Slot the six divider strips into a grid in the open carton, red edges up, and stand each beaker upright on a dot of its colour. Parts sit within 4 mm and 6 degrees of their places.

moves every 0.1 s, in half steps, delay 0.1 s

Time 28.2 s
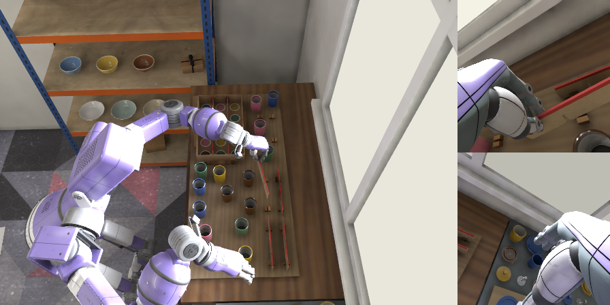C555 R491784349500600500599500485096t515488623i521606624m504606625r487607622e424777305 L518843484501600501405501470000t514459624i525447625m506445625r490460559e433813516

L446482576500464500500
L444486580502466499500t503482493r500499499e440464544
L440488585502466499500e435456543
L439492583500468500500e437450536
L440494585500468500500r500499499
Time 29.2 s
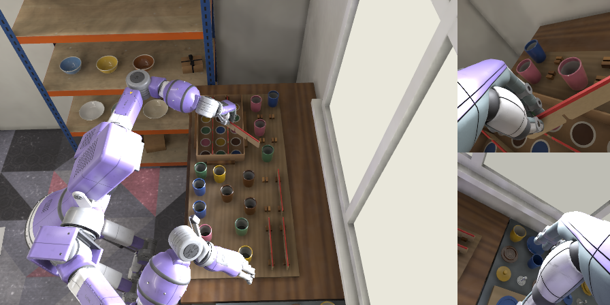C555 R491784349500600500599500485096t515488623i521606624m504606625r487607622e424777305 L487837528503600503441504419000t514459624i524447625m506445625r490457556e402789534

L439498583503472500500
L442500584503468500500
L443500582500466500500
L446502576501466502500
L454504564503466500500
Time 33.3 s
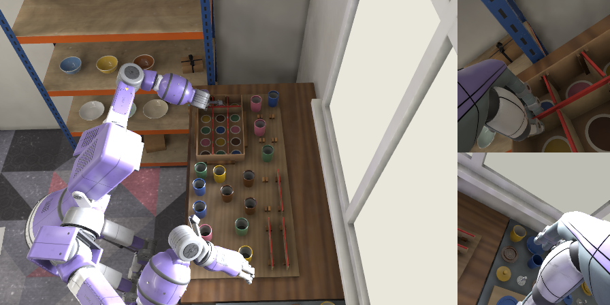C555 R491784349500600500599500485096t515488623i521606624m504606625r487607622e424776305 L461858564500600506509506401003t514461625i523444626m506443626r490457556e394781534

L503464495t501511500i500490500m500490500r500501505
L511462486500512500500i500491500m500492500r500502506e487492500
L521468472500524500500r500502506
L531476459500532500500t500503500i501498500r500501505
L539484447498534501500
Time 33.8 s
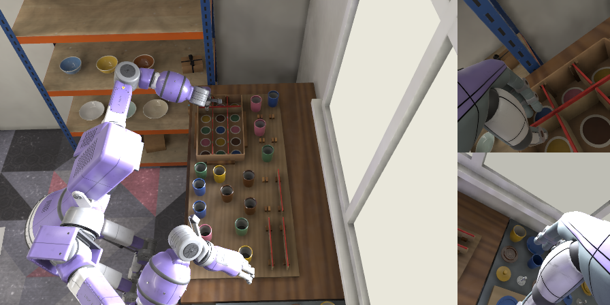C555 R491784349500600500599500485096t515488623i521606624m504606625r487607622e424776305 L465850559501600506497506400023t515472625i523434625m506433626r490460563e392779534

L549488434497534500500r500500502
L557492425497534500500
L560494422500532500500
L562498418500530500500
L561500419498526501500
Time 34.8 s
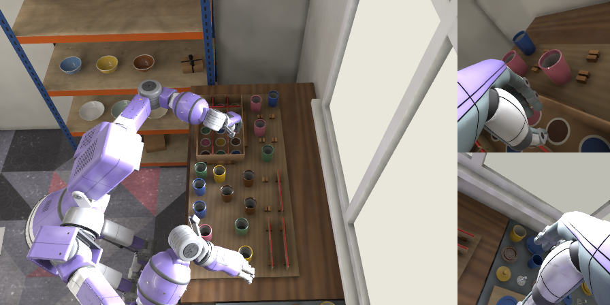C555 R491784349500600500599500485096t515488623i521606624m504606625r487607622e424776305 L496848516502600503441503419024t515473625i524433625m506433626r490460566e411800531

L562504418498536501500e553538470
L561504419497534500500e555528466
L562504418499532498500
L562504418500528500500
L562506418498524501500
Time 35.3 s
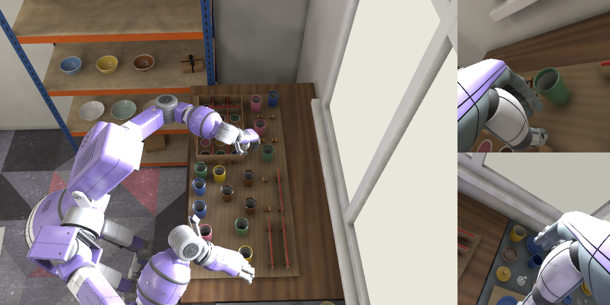C555 R491784349500600500599500485096t515488623i521606624m504606625r487607622e424776305 L513849493502600501419502442024t515473625i524433625m506433626r490460566e427811521

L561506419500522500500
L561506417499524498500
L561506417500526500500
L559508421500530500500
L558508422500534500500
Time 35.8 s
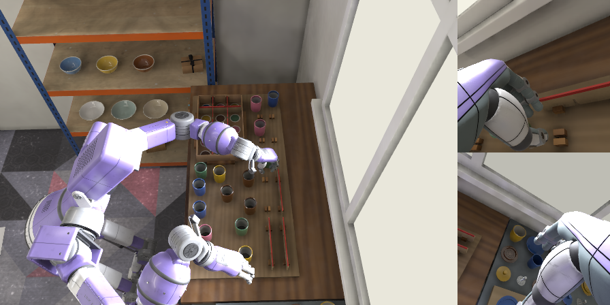C555 R491784349500600500599500485096t515488623i521606624m504606625r487607622e424776305 L530850470501600501407501463024t515473625i524433625m506433626r490460566e443817504

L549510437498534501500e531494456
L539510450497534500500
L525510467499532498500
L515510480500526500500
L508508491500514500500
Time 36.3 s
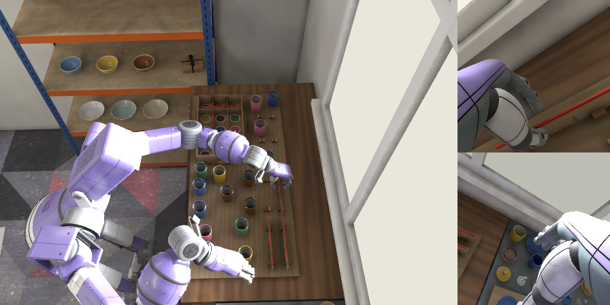C555 R491784349500600500599500485096t515488623i521606624m504606625r487607622e424776305 L540853456500600500400500493024t515473625i524433625m506433626r490460566e451816492

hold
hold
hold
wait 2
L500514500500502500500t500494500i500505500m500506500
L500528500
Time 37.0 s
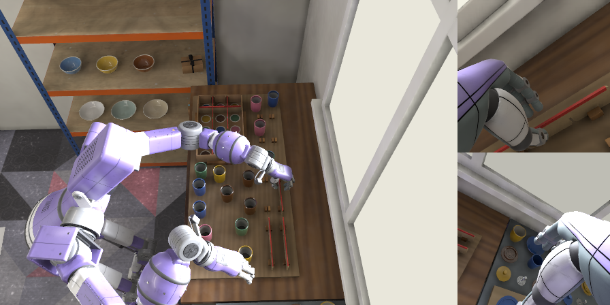C555 R491784349500600500599500485096t515488623i521606624m504606625r487607622e424776305 L541854455500600500400500497024t515473625i524433625m506433626r490460566e452816492

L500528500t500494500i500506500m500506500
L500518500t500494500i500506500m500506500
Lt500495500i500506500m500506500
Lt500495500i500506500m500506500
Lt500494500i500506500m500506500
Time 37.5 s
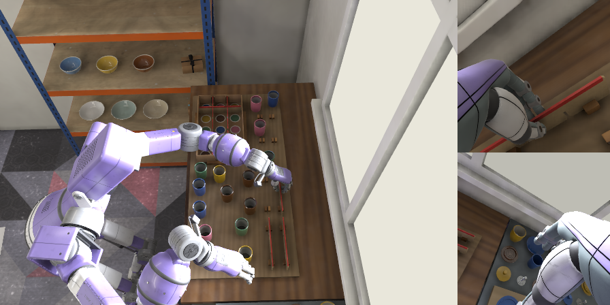C555 R491784349500600500599500485096t515488623i521606624m504606625r487607622e424776305 L541859455500600500400500498006t515464625i524442626m506443626r490460566e451819491

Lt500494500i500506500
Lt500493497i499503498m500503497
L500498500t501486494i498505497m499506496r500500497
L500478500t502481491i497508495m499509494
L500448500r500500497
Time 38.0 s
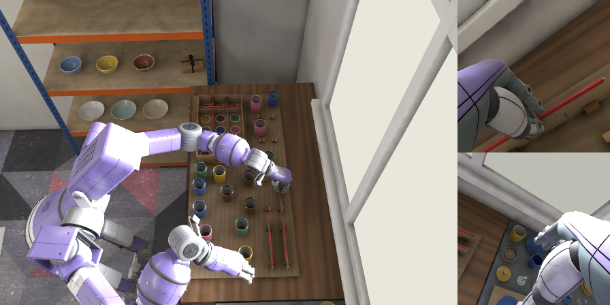C555 R491784349500600500599500485096t515488623i521606624m504606625r487607622e424776305 L541859455500600500400500498000t515460625i524446626m507446625r490460565e451819491

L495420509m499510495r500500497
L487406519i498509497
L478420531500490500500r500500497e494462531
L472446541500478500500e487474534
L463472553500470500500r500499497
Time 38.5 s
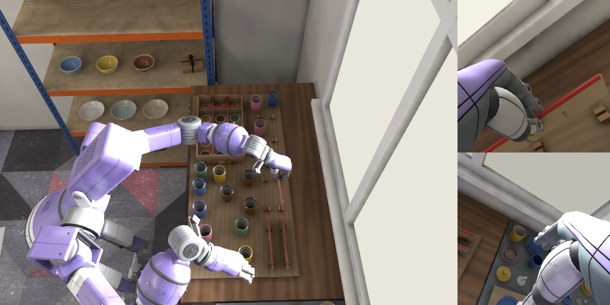C555 R491784349500600500599500485096t515488623i521606624m504606625r487607622e424776305 L538840459501600500400501495000t515459624i523446625m506447625r490460560e451811496

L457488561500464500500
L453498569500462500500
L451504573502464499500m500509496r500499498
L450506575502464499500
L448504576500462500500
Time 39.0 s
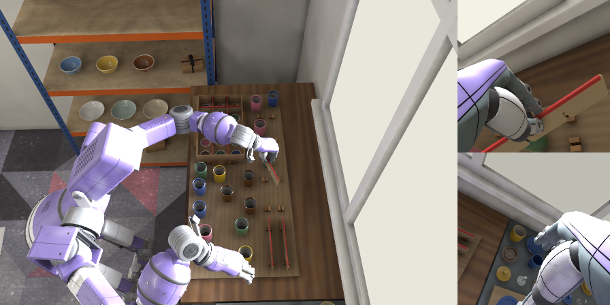C555 R491784349500600500599500485096t515488623i521606624m504606625r487607622e424776305 L527836477502600501407502463000t515460624i523446625m506447625r490459557e442810508

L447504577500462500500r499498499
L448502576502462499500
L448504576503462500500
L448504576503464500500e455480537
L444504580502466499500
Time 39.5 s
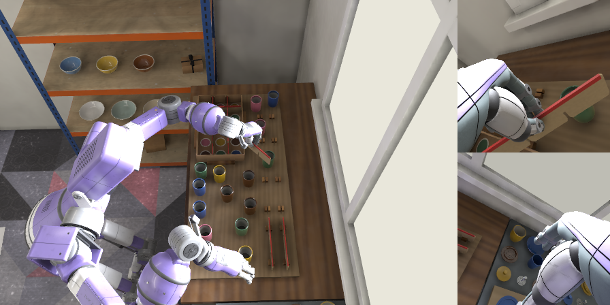C555 R491784349500600500599500485096t515488623i521606624m504606625r487607622e424776305 L512837498503600502427503432000t515460624i523447625m507447625r489456555e430809519

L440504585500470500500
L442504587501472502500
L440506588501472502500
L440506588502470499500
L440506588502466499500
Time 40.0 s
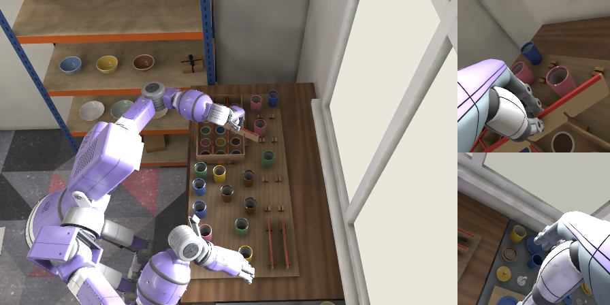C555 R491784349500600500599500485096t515488623i521606624m504606625r487607622e424777305 L496839522502600504450505414000t515460624i523447625m507447625r489456555e414800530

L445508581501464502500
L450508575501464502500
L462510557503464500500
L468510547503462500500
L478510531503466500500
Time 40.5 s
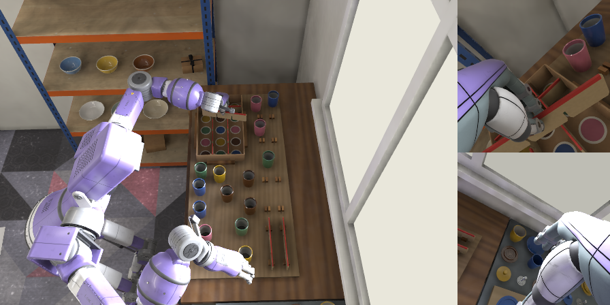C555 R491784349500600500599500485096t515488623i521606624m504606625r487607622e424777305 L482841543501600506481506402000t515460624i523447625m507447625r489456555e403791533

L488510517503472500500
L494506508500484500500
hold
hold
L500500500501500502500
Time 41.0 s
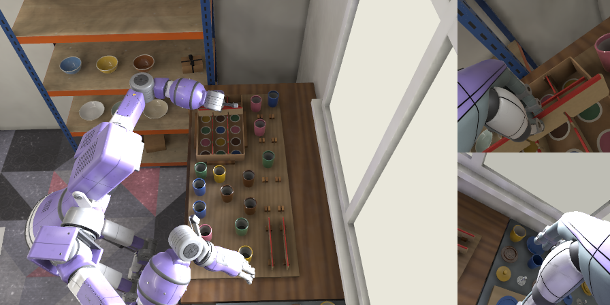C555 R491784349500600500599500485096t515488623i521606624m504606625r487607622e424777305 L479843547500600507502507400000t515460624i523447625m507447625r489456555e405793533

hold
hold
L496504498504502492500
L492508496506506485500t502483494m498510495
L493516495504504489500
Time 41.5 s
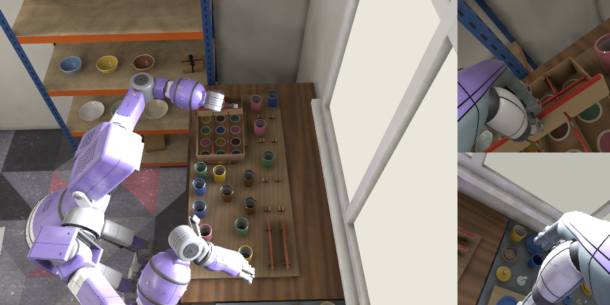C555 R491784349500600500599500485096t515488623i521606624m504606625r487607622e424777305 L479843547502600508501508400000t515460624i523447625m507447625r489456555e404792533

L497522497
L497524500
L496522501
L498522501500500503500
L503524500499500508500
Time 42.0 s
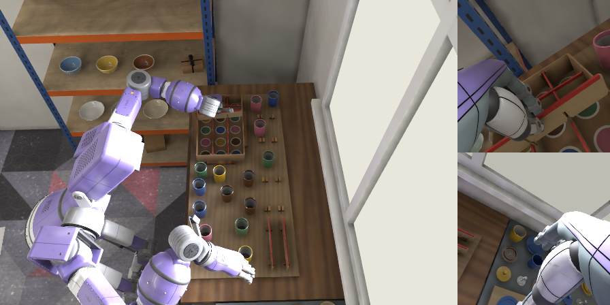C555 R491784349500600500599500485096t515488623i521606624m504606625r487607622e424777305 L477848547507599510500510401000t515460624i523447625m507448625r489456555e401790534

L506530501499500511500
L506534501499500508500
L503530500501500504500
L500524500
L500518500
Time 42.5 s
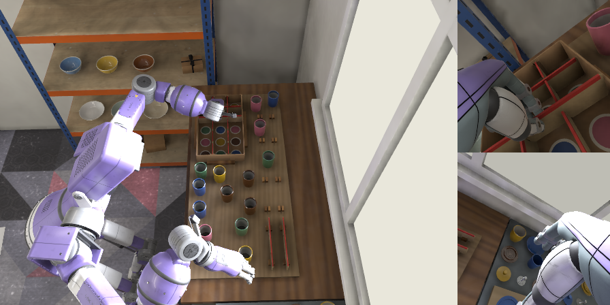C555 R491784349500600500599500485096t515488623i521606624m504606625r487607622e424777305 L478856547500600510499510400000t515460624i523447625m507447625r489456555e405795533

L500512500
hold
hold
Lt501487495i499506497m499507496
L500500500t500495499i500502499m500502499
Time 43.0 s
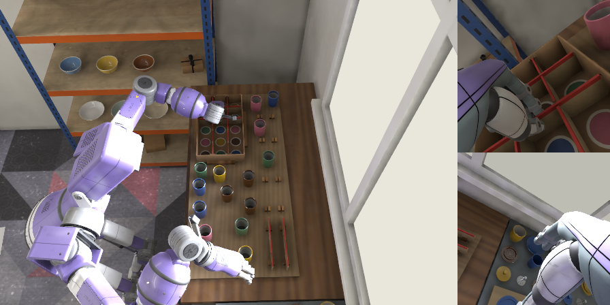C555 R491784349500600500599500485096t515488623i521606624m504606625r487607622e424777305 L478859547500600510499510400000t515460624i523447625m507447625r489456555e406796533

Lt500501500i500499500m500499500
Lt500501500i500499500m500499500
Lt500502500i499498500m500498500
L500496500t500502500i499498500m500498500
L502474499t500506500i500495500m500494500r500501502
L504452492500502500500t500511500i501490500m500489500r501502506
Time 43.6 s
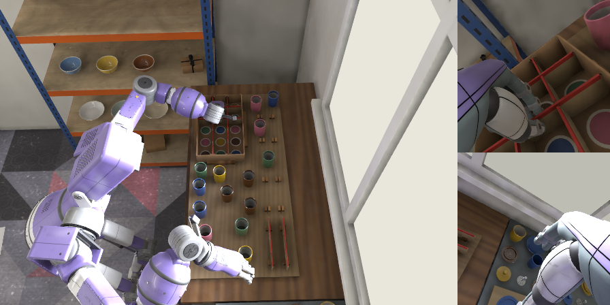C555 R491784349500600500599500485096t515488623i521606624m504606625r487607622e424777305 L478859547500600510499510400004t515463625i523444625m507445626r489456555e406796533

L510442468498510501500t500509500r501503506
L520444445498520501500r501502507
L528460423497528500500r500501505
L534476405497530500500
L536490396498530501500r500500502e540534486
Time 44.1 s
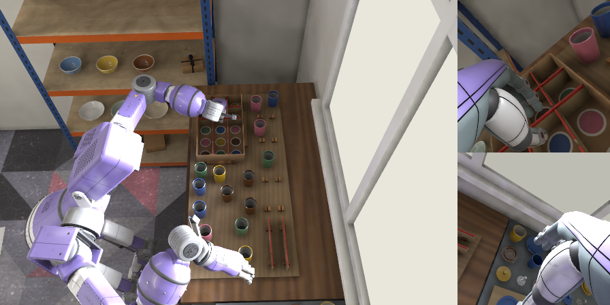C555 R491784349500600500599500485096t515488623i521606624m504606625r487607622e424777305 L482845536501600509486509401024t515473625i524434625m507434626r490460564e407795532

L536498396498528501500r500500501e546536480
L536502398497528500500e548538476
L536506396497530500500e552536473
L537504397498532501500
L538504394498532501500
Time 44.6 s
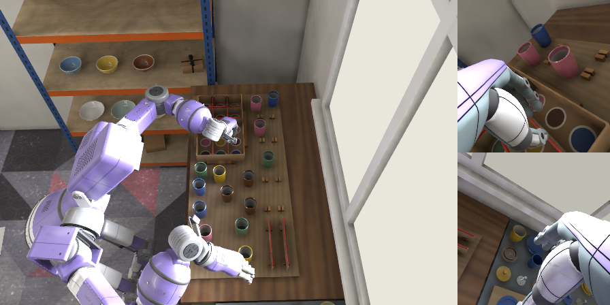C555 R491784349500600500599500485096t515488623i521606624m504606625r487607622e424777305 L492844507503600507459507409024t515473625i524434625m507434626r490460566e420805526

L536504396498532501500
L538504394497532500500
L536504398496530501500
L534504397497532503500
L536504396498532501500e550512444
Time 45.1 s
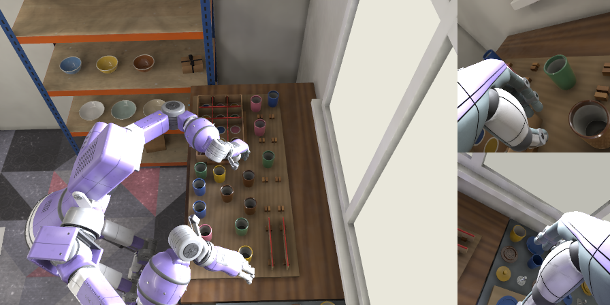C555 R491784349500600500599500485096t515488623i521606624m504606625r487607622e424777306 L502845478503600504433505426024t515473625i524434625m507434626r490460566e435814514

L537504397497530500500e547508444
L538504394497532500500e546508439
L536506398498530501500e542508437
L536504398498526501500e542502432
L536504396498522501500
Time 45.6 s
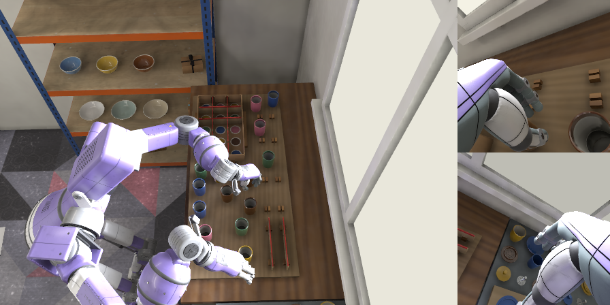C555 R491784349500600500599500485096t515488623i521606624m504606625r487607622e424776305 L511846449502600502414503448024t515473625i524434625m507434626r490460566e448817497

L536506398497520500500
L536508396497522500500
L538508394500526500500
L536512396500528500500
L534516402498532501500
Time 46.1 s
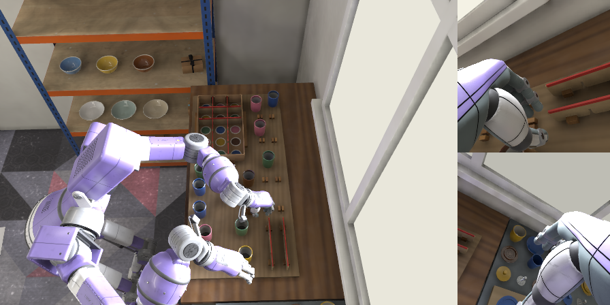C555 R491784349500600500599500485096t515488623i521606624m504606625r487607622e424776305 L521848420501600501405501468024t515473625i524434625m507434626r490460566e458817475

L529518419498534501500e509492448
L522522441497532500500e506494469
L512522467497522500500
L506516485497512500500
hold
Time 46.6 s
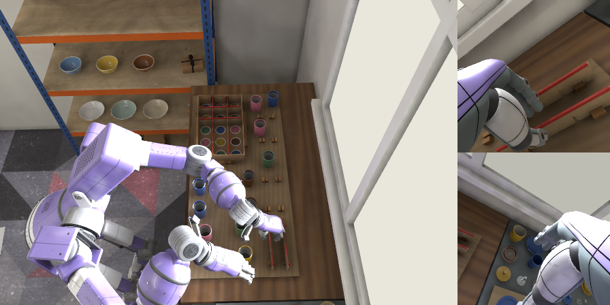C555 R491784349500600500599500485096t515488623i521606624m504606625r487607622e424777305 L528853400500600500400500496024t515473625i524434625m507434626r490460566e460816461

hold
L500500503500500500500
hold
L500504500t500496500i500503500m499504500
L500516500t500494500i500505500m499506500
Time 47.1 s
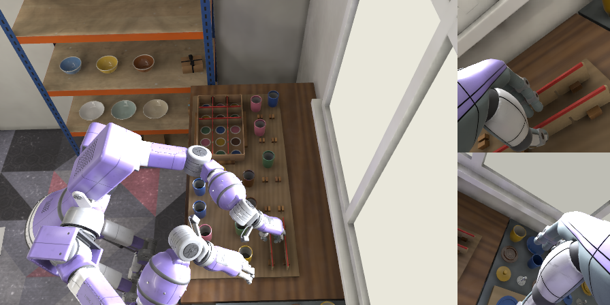C555 R491784349500600500599500485096t515488623i521606624m504606625r487607622e424776305 L528854400500600500400500498024t515473625i524434625m507434626r490460566e460816461

L500528500i500505500m500506500
L500526500t500495500i500505500m500506500
L500518500t500495500i500505500m500506500
L500510500t500495500i500506500m500506500
Lt500495500i500506500m500506500
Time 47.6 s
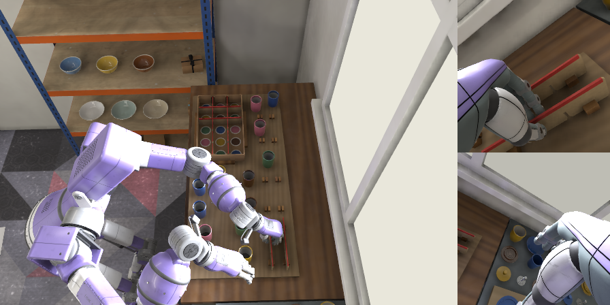C555 R491784349500600500599500485096t515488623i521606624m504606625r487607622e424777305 L528859400500600500400500498009t515465625i524441626m506442626r490460566e459819461

Lt500495500i500506500m500505500
Lt500497499m500502499
Lt501492497i499503498m500504497r500500499
L500496500t501485494i498505497m499507496r500500497
L500476500t502481492i498507496m499509495
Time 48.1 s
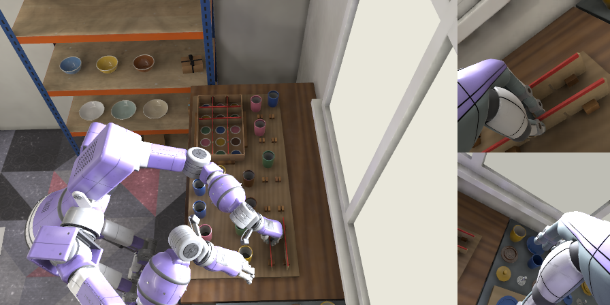C555 R491784349500600500599500485096t515488623i521606624m504606625r487607622e424777305 L528859400500600500400500498000t515462625i524447626m506447626r490460566e459819461

L500452503i498508497r500500497
L494428515m499510495r500500497
L488414530500498500500i498509497
L482428548500486500500t502484494r500500497e505470537
L475448561500474500500e500478541
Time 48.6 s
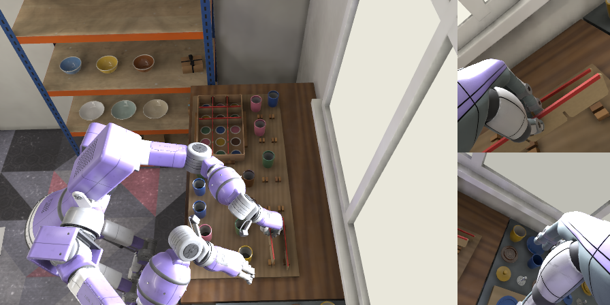C555 R491784349500600500599500485096t515488623i521606624m504606625r487607622e424776305 L527845403500600500400500497000t515460624i524446626m505447625r490460561e461813465

L471468575502468499500i498509496r500499497e492492550
L467480589502464499500
L463494597501464502500
L461500601501466502500r500499499
L461504601502466499500
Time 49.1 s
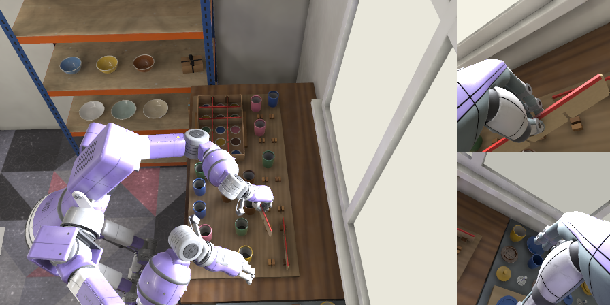C555 R491784349500600500599500485096t515488623i521606624m504606625r487607622e424776305 L519836425502600500405502468000t515460624i524447625m505448625r490459557e458812479

L462504598502464499500e469502567
L461506601503464500500r500499499e469480572
L463506600503464500500e466462575
L461504601501464502500e461454576
L462504598500466500500e456456570
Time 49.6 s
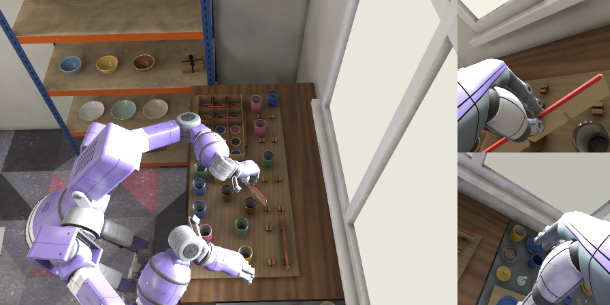C555 R491784349500600500599500485096t515488623i521606624m504606625r487607622e424776305 L508837453503600502421504439000t515460624i524447625m505448625r490457556e449809499

L462504598502466499500e453470562
L462502598503466500500
L462504596501468502500
L462504598501470502500
L462504598503476500500
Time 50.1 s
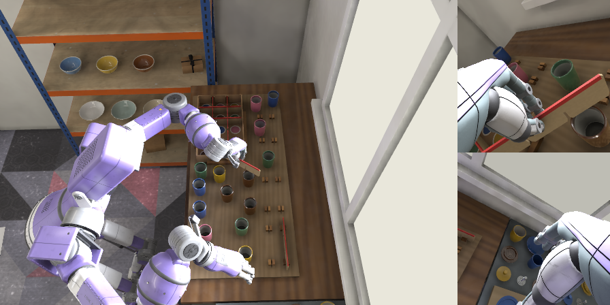C555 R491784349500600500599500485096t515488623i521606624m504606625r487607622e424777305 L498838480503600503444504417000t515460624i524447625m505448625r490457556e436802516

L463504597502478499500
L463504597500478500500
L463506597501476502500
L462506598503472500500
L463508597503470500500
